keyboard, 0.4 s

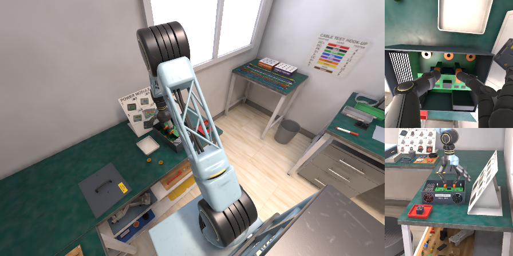R -182 762 728, 2 100 2, -72 0 69, 37, tips 0 -31 176, 30 125 157, 0 29 178, -30 125 157. Camera 861, 0 73 69, 100 0 0

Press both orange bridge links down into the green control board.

> a10 r29 s11 z2 middle 0 2 1
